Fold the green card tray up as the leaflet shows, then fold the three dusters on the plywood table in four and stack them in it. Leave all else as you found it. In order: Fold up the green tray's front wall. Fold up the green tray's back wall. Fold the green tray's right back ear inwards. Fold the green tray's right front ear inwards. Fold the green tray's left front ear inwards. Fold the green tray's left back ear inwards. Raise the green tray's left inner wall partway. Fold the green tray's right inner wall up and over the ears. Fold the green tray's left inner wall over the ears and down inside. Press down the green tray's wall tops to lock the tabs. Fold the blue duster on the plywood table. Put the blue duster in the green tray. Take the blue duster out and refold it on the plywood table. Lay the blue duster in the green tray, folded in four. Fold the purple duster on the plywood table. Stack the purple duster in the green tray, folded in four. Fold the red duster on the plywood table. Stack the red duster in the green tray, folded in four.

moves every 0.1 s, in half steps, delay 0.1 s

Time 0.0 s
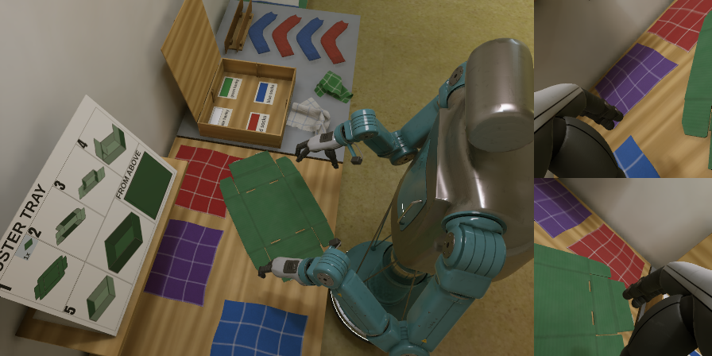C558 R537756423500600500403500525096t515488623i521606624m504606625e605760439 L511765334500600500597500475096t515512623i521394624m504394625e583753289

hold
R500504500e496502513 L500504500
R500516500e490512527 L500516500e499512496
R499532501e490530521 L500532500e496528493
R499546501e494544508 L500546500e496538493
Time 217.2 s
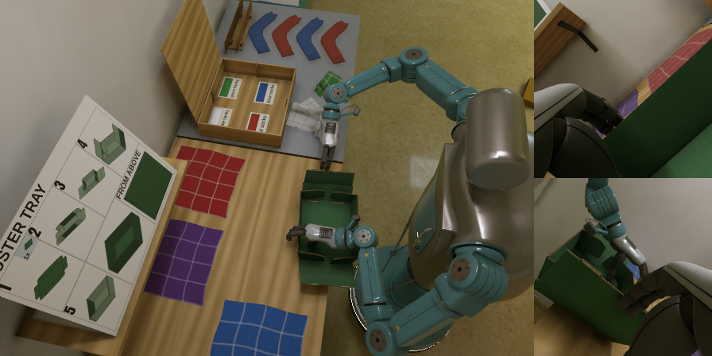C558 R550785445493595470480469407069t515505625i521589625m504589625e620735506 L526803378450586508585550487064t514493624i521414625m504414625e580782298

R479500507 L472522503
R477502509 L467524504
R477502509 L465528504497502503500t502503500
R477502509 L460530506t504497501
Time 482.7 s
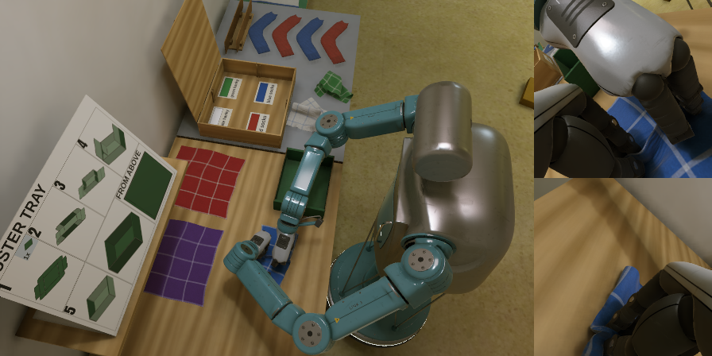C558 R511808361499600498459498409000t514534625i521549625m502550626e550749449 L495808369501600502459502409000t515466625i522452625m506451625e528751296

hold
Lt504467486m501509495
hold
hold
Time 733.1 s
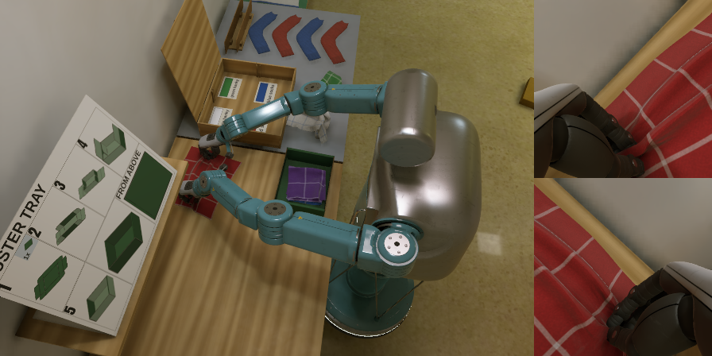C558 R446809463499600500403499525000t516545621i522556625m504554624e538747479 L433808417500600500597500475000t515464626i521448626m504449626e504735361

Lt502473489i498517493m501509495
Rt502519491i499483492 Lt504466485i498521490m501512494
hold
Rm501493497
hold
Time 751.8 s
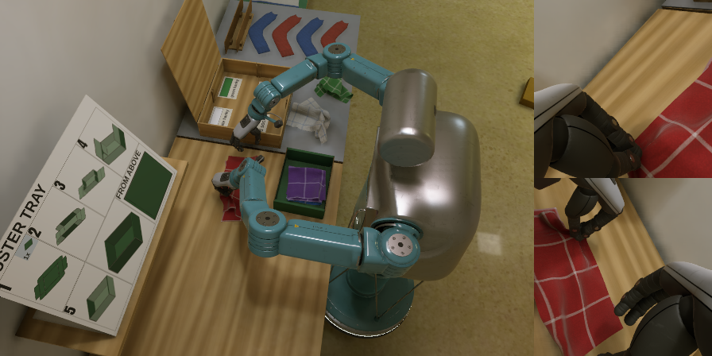C558 R482785460513599505407514465045t515517624i521577625m504577626e556733510 L463800421501600499596499473000t515458623i521452625m506456623e499722348

L513480496501510501500
L511482494501510501500
L514482494500510500500
L514484494500508500500
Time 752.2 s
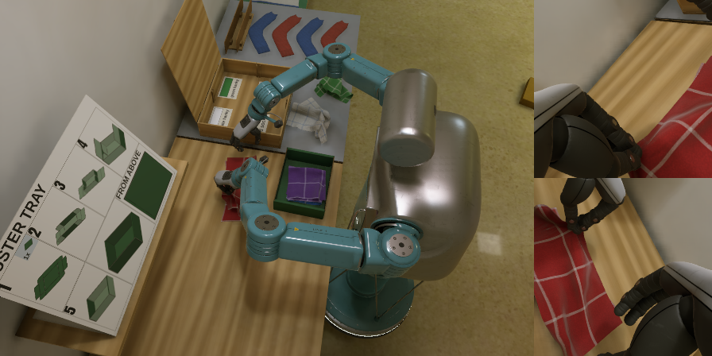C558 R482785460513599505407514465045t515517624i521577625m504577626e556733510 L466796420500600500594500466000t515458623i521452625m506457623e498719344

L510490499500506500500
hold
L500500500
hold
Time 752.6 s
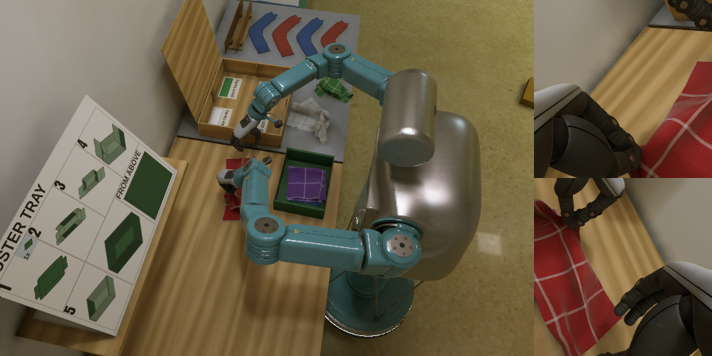C558 R482785460513599505407514465045t515517624i521577625m504577626e556733510 L468794419500600500592500462000t515458623i521452625m506457623e498717342

hold
hold
hold
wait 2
R494500494501492496500 L508490497501502501500
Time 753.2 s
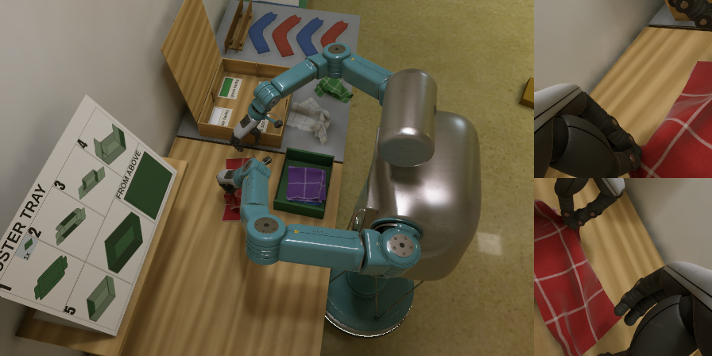C558 R482785460513599505407514465045t515517624i521577625m504577626e556733510 L468794419500600500592500462000t515458623i521452625m506457623e498717342

R490500487501486493500 L518482496501506504500
R489500483500482492500 L523480494501506504500
R489502483501482490500 L525482494501506504500
R489500483501482490500 L524482496501506504500
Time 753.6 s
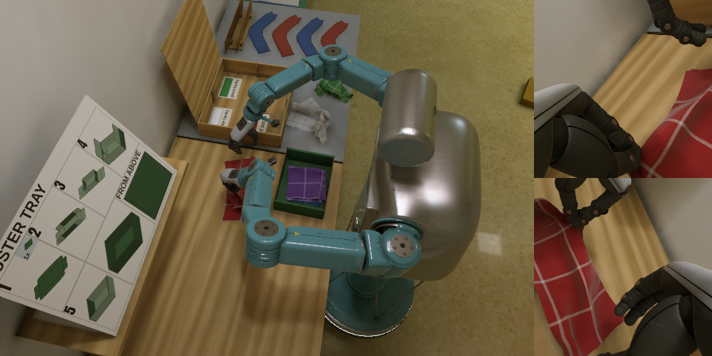C558 R480785458518598507412519456045t515517624i521577625m504577626e553733507 L471790418498600501591503459000t515458623i521452625m506457623e498715340

R489500483501482490500 L524484496503506503500e501484487
R489500483500484492500 L525486494503506503500e501484487
R489500480501484493500 L525488494501508504500
R489500480503484492500 L525494494501508504500
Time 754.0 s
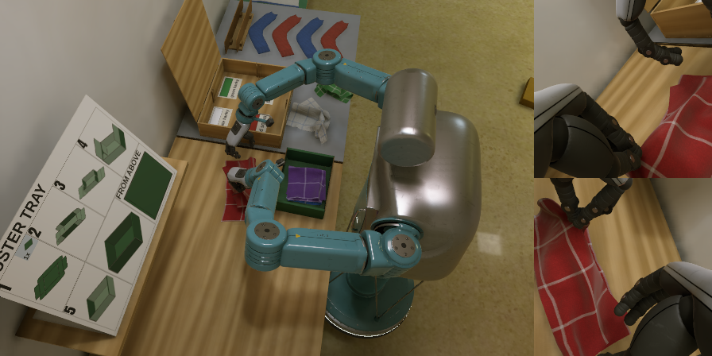C558 R478786455523597510420525446045t515517624i521577625m504577626e547732501 L477787417495600503589506454000t515458623i521452625m506457623e498712337

R489500480504484493500 L525496494503506503500
R490502479504486493500 L525498494501506501500
R490504479504486493500 L525500494500506503500
R490504479504486493500 L527502493501504504500
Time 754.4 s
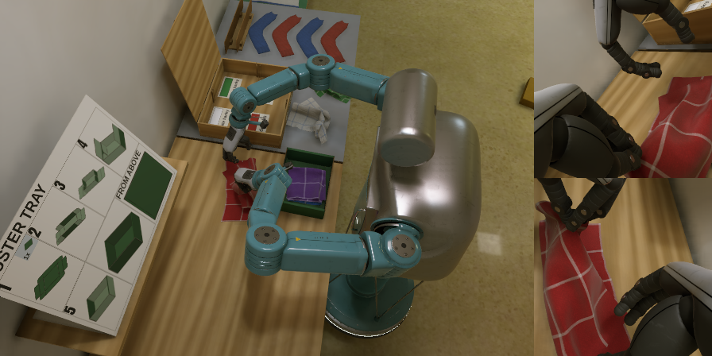C558 R476786450527595515428531438045t515517624i521577625m504577626e542732495 L482786416492600505586509450000t515458623i521452625m506457623e498712334

R490504479504486493500 L527502493503504503500
R490504476503486494500 L528502494503504503500e500500494
R490504476503486494500 L527504496503504503500e500500497
R490506476504484493500 L527506496500506503500
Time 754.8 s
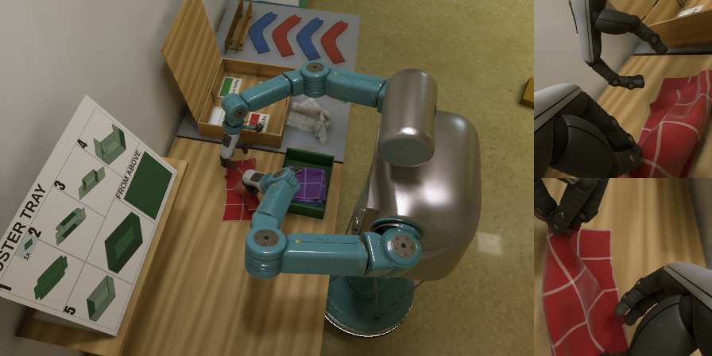C558 R474787446530593521437536431045t515517624i521577625m504577626e537732487 L488786414490599507584512448000t516458623i521452625m506457623e498713332

R490506476506484494500 L527508493500506503500
R490506473506486494500 L528508491503504503500
R491506477504488493500 L527510493503504503500
R496504484501492496500 L517508497m499505497
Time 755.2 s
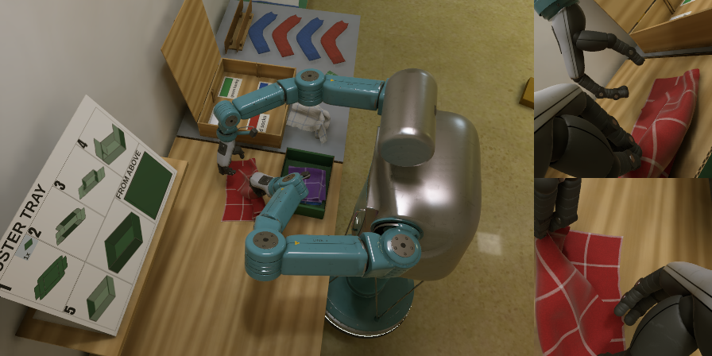C558 R472788441532591527446541426045t515517624i521577625m504577626e532731477 L493788413488599509582515445000t516458623i521452625m506457623e498714331

hold
L501500501
hold
hold
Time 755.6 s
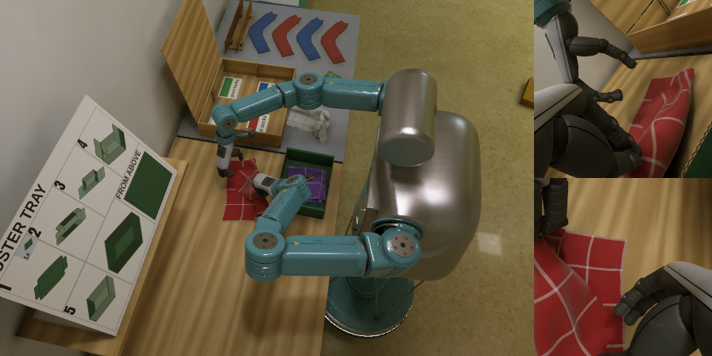C558 R471788440533590528449542425045t515517624i521577625m504577626e531731473 L495789413488599509582515444000t516458623i521452625m506457623e498715331

hold
hold
hold
hold
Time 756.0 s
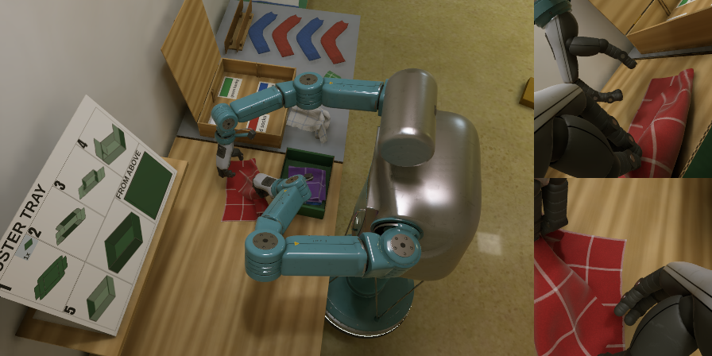C558 R471788440533590528449542425045t515517624i521577625m504577626e531731473 L495789413488599509582515444000t516458623i521452625m506457623e498715331

hold
hold
R500494503497508500500 L493488490500498500500
R501488507492516500500 L484474479499496499500
R503484508489518500500 L480470475497494497500e504468473
